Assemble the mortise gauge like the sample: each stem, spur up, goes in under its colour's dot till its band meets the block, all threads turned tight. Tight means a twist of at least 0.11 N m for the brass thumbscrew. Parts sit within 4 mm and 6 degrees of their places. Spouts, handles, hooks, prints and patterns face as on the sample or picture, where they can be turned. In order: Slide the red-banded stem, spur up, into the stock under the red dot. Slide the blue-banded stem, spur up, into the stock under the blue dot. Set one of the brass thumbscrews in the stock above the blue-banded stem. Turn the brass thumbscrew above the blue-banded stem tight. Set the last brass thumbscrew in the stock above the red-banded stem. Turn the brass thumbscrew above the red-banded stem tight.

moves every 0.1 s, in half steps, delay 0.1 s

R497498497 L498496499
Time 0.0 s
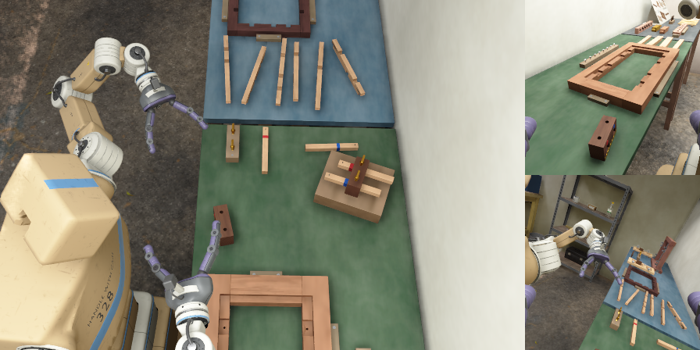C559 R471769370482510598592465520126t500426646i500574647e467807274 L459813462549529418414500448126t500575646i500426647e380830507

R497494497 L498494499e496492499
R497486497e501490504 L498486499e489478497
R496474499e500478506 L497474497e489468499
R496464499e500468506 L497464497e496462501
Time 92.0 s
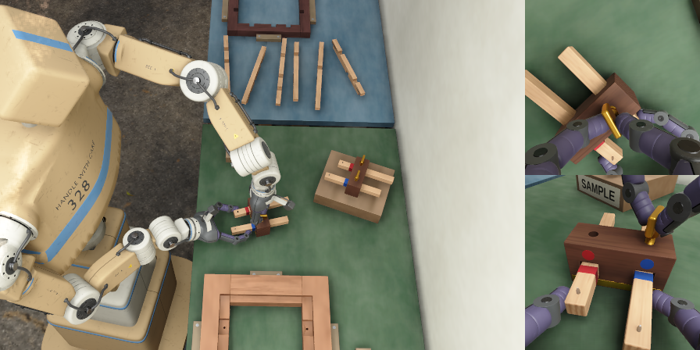C559 R499870431581545538542500409063t500458646i500538646e404834362 L513856429500600500438500422003t500510646i500491646e477761464

L498496499500528500500
hold
hold
hold
L496496501500524500500
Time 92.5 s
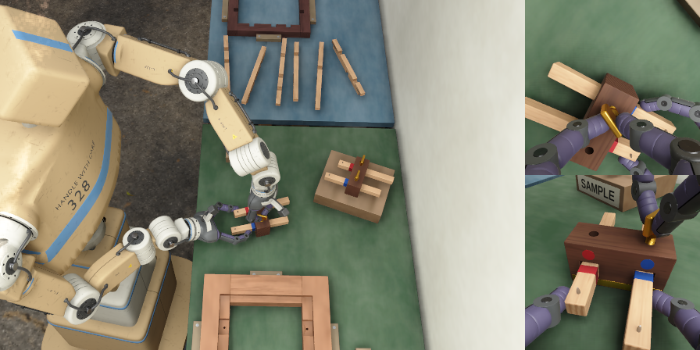C559 R499870431581546538542500409063t500458646i500538646e404834363 L513856428500600500429500430003t500510646i500491646e477760464

L496496501500546500500
L498496501500536500500
L498496501500514500500
hold
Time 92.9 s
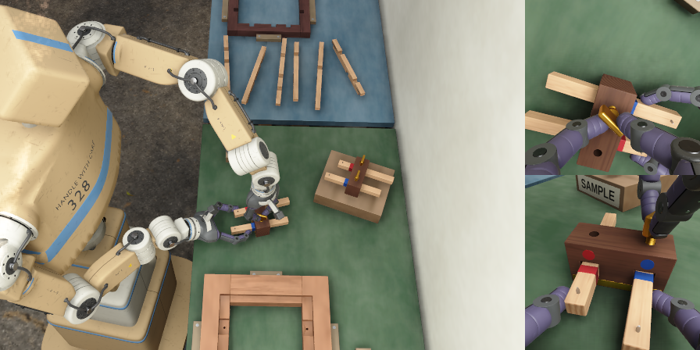C559 R499870431581545537542500409063t500458646i500538646e404834363 L513856429500600500416500446005t500511646i500490647e477759464

R496498499
hold
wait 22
L496496501500490500500t500491496i500513494
L496496501500476500500t500497499i500504498
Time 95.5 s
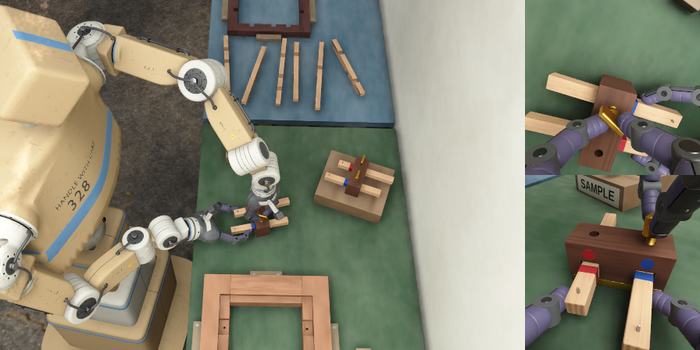C559 R499870431581545537542500409063t500458646i500538646e403834363 L513856429500600500417500444005t500512646i500490647e477759464

L498496499499470498500t500501500i500499500
L498496501499470498500t500503500i500497500
R498496501 L496488501500480500500t500505500i500495500
L494480508500488500500t500510500i500489500
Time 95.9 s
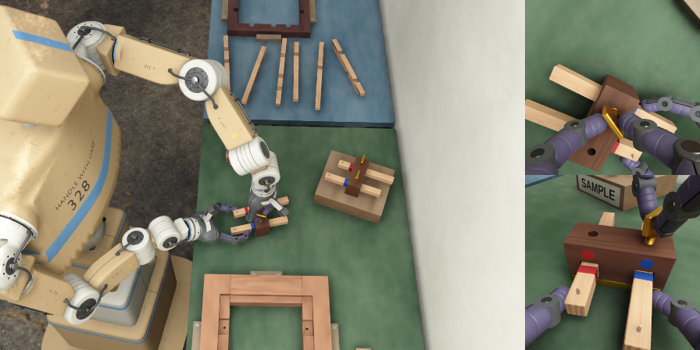C559 R499870431581546538543500410063t500458646i500538646e403834362 L513855429500600500430500428012t500515646i500487647e477760464

L488474529500476500500t500507500i500491500
L481476556500452500500i500495500
L472486588500426500500
L468496610500406500500
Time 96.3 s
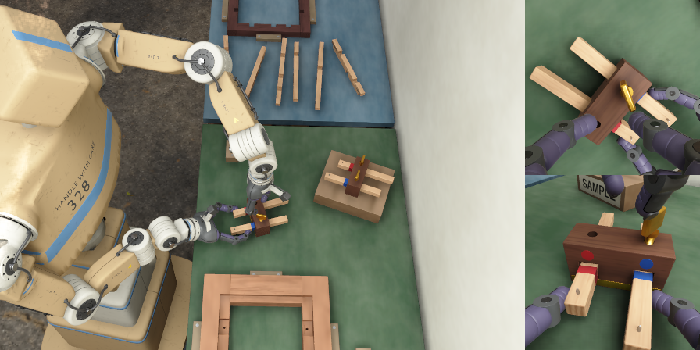C559 R499870431580546538543500410063t500458646i500538646e403834362 L510851439501600500457500410026t500522646i500479647e481755479

L465502619501396502500
L462506624501392502500
L462506622501392502500
L462504622500390500500
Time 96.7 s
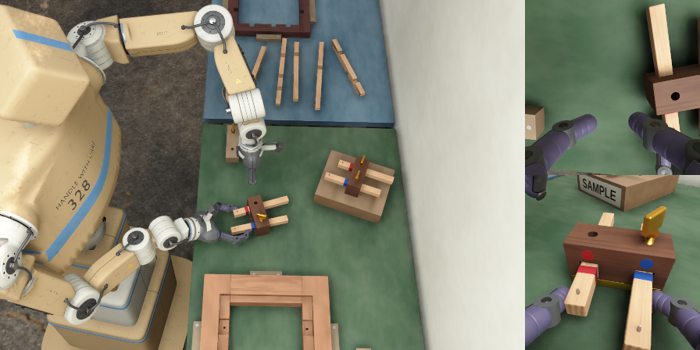C559 R499870431580546538543500410063t500458646i500538646e403834362 L503853465500600500531500405026t500522646i500479647e481758507

L462504624501388502500
L464504622501392502500
L463506620501392502500
L467506610502400501500
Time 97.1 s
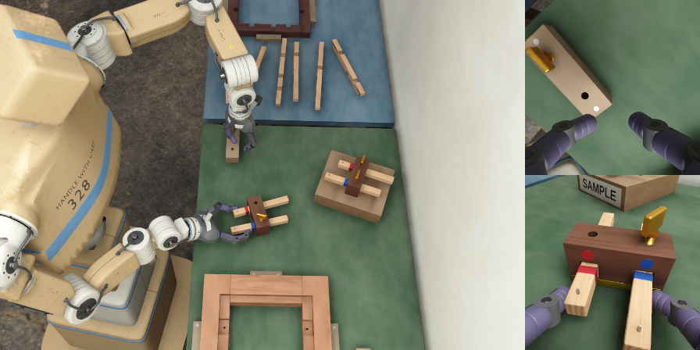C559 R499870431580546538543500410063t500458646i500538646e404834362 L497854488500600499585499447026t500522646i500479647e474761527

L473502590502418501500
L481500562502444499500
L488498531500472500500
L494498508500490500500
